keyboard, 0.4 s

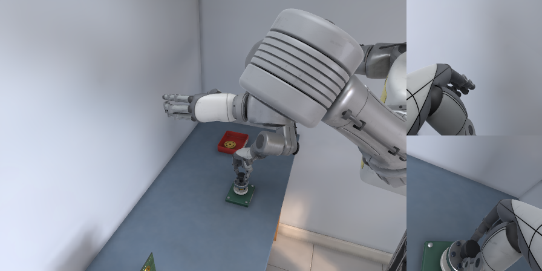R 127 826 928, 0 100 -1, -60 1 80, 16, tips 15 28 134, 17 71 135, 7 48 68, -11 47 60. L -46 366 719, -46 24 86, 89 4 46, 104, tips 9 10 133, 25 -112 135, 7 -113 135, -11 -113 131. Base. Camera 936, -2 56 83, 100 3 0

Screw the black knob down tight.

R> e6 x15 thumb -1 0 0
